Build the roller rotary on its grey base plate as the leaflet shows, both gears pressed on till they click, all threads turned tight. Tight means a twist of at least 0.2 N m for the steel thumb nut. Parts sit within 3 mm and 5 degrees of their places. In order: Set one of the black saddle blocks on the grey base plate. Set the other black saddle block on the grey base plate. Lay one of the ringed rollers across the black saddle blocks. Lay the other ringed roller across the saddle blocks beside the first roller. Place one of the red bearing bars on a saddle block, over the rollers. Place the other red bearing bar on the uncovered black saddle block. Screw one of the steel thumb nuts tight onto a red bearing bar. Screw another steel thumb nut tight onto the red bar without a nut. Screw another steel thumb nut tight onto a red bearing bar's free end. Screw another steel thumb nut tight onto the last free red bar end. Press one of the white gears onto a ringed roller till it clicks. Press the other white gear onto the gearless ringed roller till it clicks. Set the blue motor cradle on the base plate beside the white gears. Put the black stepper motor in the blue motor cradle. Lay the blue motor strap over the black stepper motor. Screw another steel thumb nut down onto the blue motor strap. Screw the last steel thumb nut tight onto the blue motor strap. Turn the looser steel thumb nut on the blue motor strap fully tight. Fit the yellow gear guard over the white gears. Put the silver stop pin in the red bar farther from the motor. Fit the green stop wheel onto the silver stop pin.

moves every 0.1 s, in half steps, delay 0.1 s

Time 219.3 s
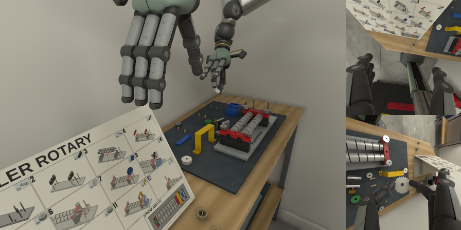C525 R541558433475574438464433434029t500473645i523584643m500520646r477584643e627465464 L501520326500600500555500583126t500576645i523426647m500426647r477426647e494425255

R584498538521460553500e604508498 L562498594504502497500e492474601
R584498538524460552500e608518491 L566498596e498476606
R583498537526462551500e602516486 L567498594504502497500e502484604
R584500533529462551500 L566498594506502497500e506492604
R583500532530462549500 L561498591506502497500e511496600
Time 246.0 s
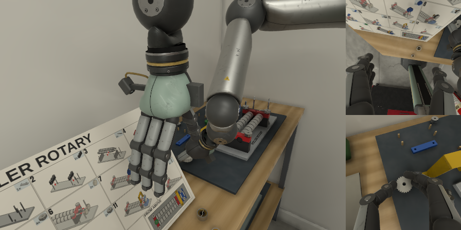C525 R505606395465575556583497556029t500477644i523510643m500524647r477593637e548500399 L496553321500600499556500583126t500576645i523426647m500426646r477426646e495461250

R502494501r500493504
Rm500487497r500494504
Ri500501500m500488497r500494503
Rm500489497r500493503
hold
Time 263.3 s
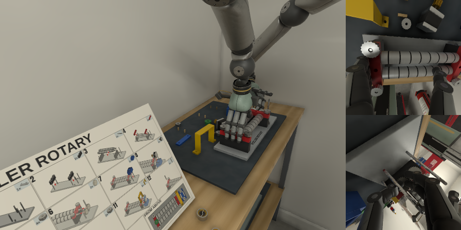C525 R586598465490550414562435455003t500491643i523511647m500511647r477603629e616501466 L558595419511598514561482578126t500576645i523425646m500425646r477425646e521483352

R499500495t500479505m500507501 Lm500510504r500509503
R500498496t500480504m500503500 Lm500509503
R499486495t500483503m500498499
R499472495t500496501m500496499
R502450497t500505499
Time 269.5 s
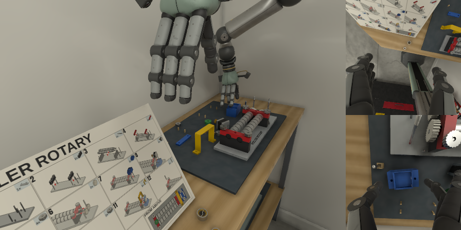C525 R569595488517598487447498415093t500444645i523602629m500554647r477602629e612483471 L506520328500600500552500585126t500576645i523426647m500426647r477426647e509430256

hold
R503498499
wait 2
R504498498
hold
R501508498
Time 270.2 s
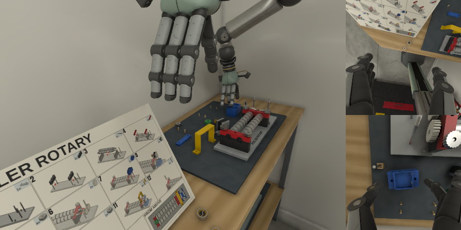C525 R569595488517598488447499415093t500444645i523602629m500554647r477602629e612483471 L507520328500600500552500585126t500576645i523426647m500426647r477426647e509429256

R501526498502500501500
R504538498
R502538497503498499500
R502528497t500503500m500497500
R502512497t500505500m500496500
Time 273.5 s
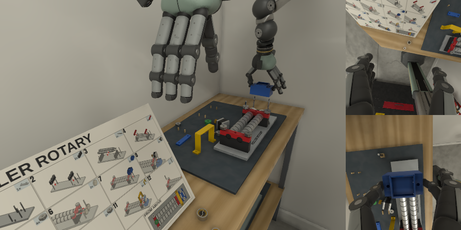C525 R593572464512598516578501437079t500450645i523581644m500547647r477581644e640463477 L507520328500600500552500585126t500576645i523426647m500426647r477426647e509429256

Rt500518499i500498501m500473496r500498501
Rt500520498i500498501m500471495r500497501
hold
R503500499
R503504499498500499500
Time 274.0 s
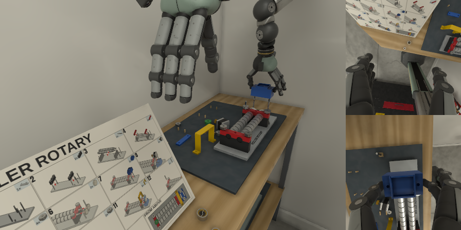C525 R593573464512598516578500438078t500451645i523578645m500546647r477577645e640464477 L507520328500600500552500585126t500576645i523426647m500426647r477426647e509429256

R503508499
R501508498
R501506498
R501504498
R501504498
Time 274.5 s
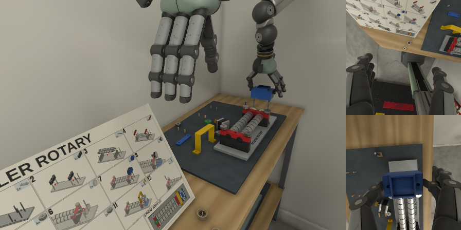C525 R594575464513598515578499438078t500451645i523578645m500546647r477577645e640464477 L507520328500600500552500585126t500576645i523426647m500426647r477426647e509429256

R502506497
R501506498
R501506498
R503504499
R503502499
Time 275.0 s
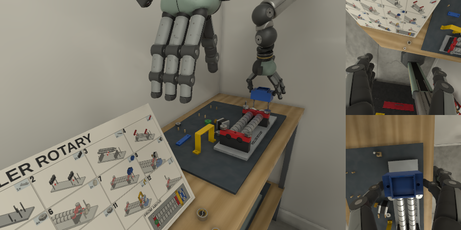C525 R593577464513598515578499438078t500451645i523578645m500546647r477577645e639465477 L507520328500600500552500585126t500576645i523426647m500426647r477426647e509429256

hold
R502498497
hold
R501500498
R501512498
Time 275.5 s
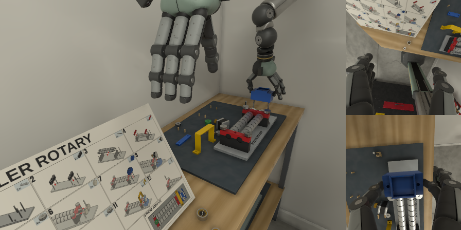C525 R594578464513598515578499438078t500451645i523578645m500546647r477577645e639466477 L507520328500600500552500585126t500576645i523426647m500426647r477426647e509429256

R501526498
R501536498
R503542499e491530499
R501544498e492538498
R502546497e494536499
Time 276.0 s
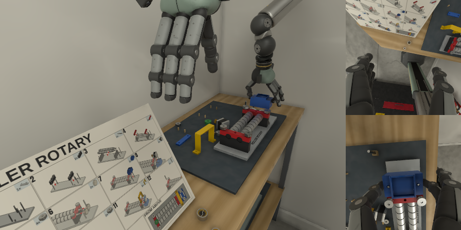C525 R594587464513598515578499438078t500451645i523578645m500546647r477577645e637470477 L506520328500600500552500585126t500576645i523426647m500426647r477426647e509429256

R503546499e493538496
R503544499
R501536498
R502530497
R501522498
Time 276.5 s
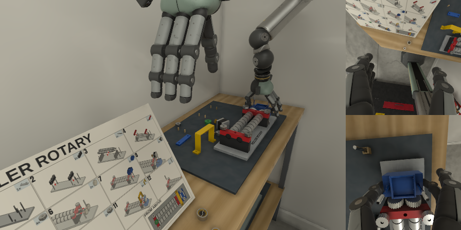C525 R593598464513598515578499438078t500451645i523578645m500546647r477577645e634479476 L507520328500600500552500585126t500576645i523426647m500426647r477426647e509429256

R503514499t500514499m500479498
R503506499t500504500m500494500
Rt500499500m500501500
hold
Rt500499500
Rm500501500
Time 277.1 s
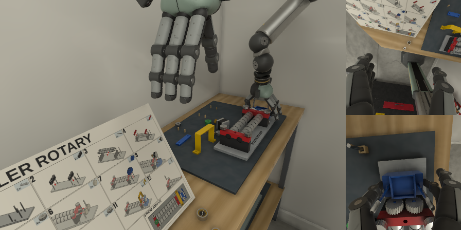C525 R594601464513598515578499438082t500449645i523578645m500548646r477577645e633481476 L507520328500600500552500585126t500576645i523426647m500426647r477426647e509429256

R501494498t500498500m500502500
R501478498t500498501
R501458498
R501430498t500498500i500507497m500502500r500507497
R497412498499504502500t500493499i500525484m500498500r500525484
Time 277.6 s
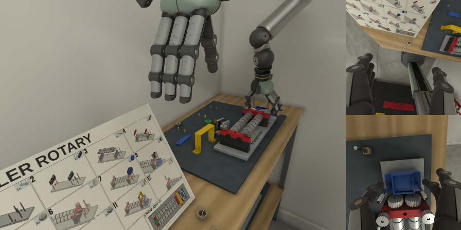C525 R594595464513598515578499438086t500446646i523578645m500550646r477577645e635479476 L507520328500600500552500585126t500576645i523426647m500426647r477426647e509429256

R483414494500520504500t500497499m500494500
R470434489502540508500t500501499m500490500e492474502
R460462485503556511500t500505500m500488500e478486501
R454482484501566514500t500505500m500488500e473498498
R457494486501570514500t500507500m500495500e473502498
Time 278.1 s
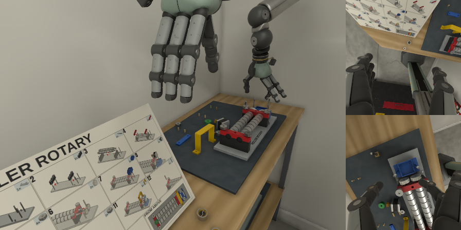C525 R586578462510599512554505416077t500445645i523602629m500540647r477602630e638471477 L507520328500600500552500585126t500576645i523426647m500426647r477426647e509429256

R462496486499570513500t500510500m500495500
R464496485499570513500t500512500m500496500
R466496486499572513500t500511500
R468498487497572512500t500510500m500498500
R467498489495570511500t500505500
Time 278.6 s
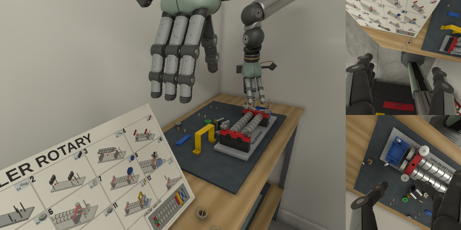C525 R576578458504600507489507401057t500458645i523603629m500533647r477602629e633473477 L507520328500600500552500585126t500576645i523426647m500426647r477426647e509430256

R467498489497570510500t500504500i500499501m500492499r500499501e485506498
R467498489497572510500t500501500i500500499m500499500r500501500e479504496
R468500487495572509500t500504500m500501500
R468502487493572508500t500504500i500501499
R471502487491572506500i500504497
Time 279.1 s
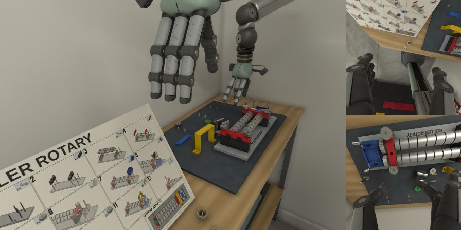C525 R566578456499600502430500428050t500463645i523600632m500531646r477602629e630475476 L506520328500600500552500585126t500576645i523426647m500426647r477426647e509430256

R470504489491572506500r500501499
R471508490491570506500i500502498
R470510489491572506500r500502498e484514495
R471514490490572505500
R471518490489570503500
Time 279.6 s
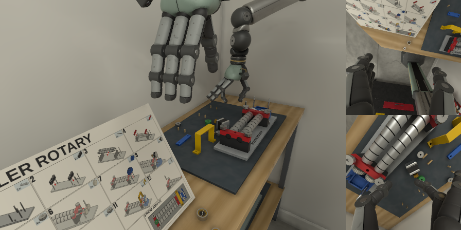C525 R556581453492600496400492495049t500466645i523603629m500532646r477601631e626480475 L507520328500600500552500585126t500576645i523426647m500426647r477426647e509429256

R476524490487570502500
R477528491487570502500
R483534494487570502500
R487538494486570501500e500528493
R490542497486566501500e500528493
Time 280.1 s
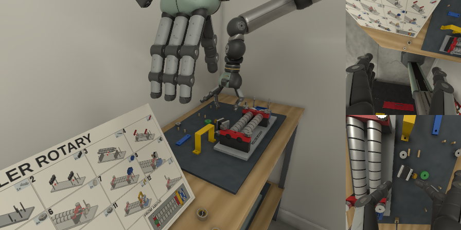C525 R551588451487599491415494552049t500466645i523603629m500532646r477601631e625486474 L506520328500600500552500585126t500576645i523426647m500426647r477426647e509429256

R490540497487558502500e498528492
R493534496490544501500
R496522495493528500500
R499510497497514501500
R501500498500504500500
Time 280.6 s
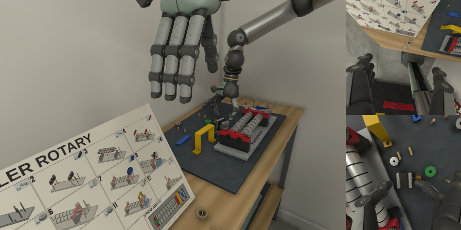C525 R548597450483598487443501582049t500466645i523603629m500532646r477601631e625493472 L507520328500600500552500585126t500576645i523426647m500426647r477426647e509429256

R503498499
hold
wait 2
R500498500
hold
hold
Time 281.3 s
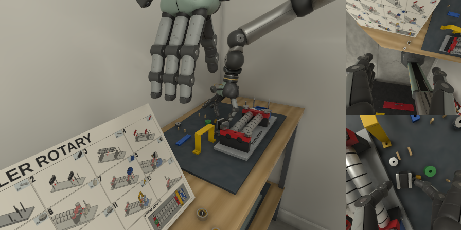C525 R548597450483598487444501583049t500466645i523603629m500532646r477601631e625493472 L507520328500600500552500585126t500576645i523426647m500426647r477426647e509429256

R503500499
R503512499
R502524501502502501500
R502526501
R503522499500502500500t500502500m500499500r500502498
R503512499500502500500t500505500m500495500
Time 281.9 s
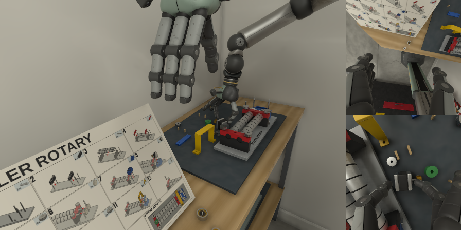C525 R548602451483598488444500583049t500466645i523603629m500532646r477601631e624495471 L507520328500600500552500585126t500576645i523426647m500426647r477426647e509429256

Rt500505500
Rt500505500m500496501
R501500498t500506500m500496501
Rt500506498i500498502m500491498r500502499
Rt500515495i500494505m500477492r500499501
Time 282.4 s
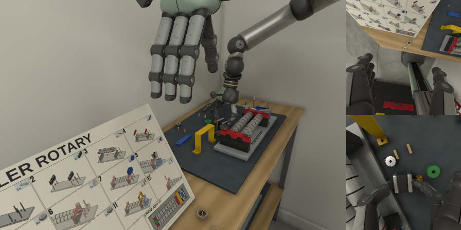C525 R548603451483598488445500583039t500471645i523603629m500527647r477600631e624496470 L507520328500600500552500585126t500576645i523426647m500426647r477426647e509429256

Rt500524491i500494505m500464484r500496504
R501496498t500525490i500494505m500463482r500494505
R503486499t500527490i500494505m500463483r500494505
R503472499500498500500t500526490i500494505m500464483r500494505
R504448500503486499500i500493505r500494505
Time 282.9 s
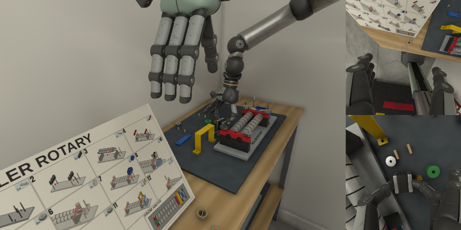C525 R548603451483598488445500583034t500473644i523596635m500524646r477596635e624496471 L506520328500600500552500585126t500576645i523426647m500426647r477426647e509429256

R509428501505472499500t500524491m500465484
R514416504505456499500e498448515
R520416505507442497500t500523492i500497502m500466485r500499501
R525422508508436495500i500496502m500467486
R532432510506434494500t500522492
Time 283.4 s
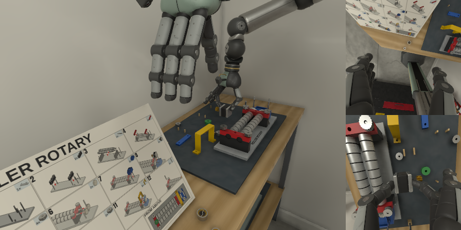C525 R552583452489599488418498557034t500473644i523588640m500525646r477588641e627483475 L507520328500600500552500585126t500576645i523426647m500426647r477426647e509430256

R539444512503434495500
R549452516502432497500i500497502m500468486
R555464517500434496500t500521493i500496502e522470506
R560474517500434496500e517462506
R561486518499434495500e514456504
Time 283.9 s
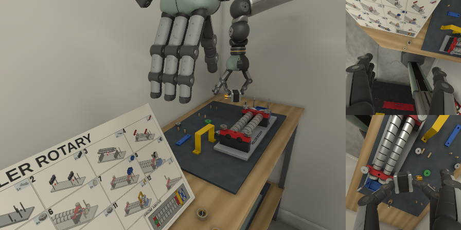C525 R563571455499599487400500505034t500474644i523583643m500525646r477589640e631476476 L506520328500600500552500585126t500576645i523426647m500426647r477426647e509430256

R565492521498434496500t500520493i500498501m500469487e519460504
R567496520495434497500
R574500521493434496500i500498501
R579506524493434496500
R579516524493438496500
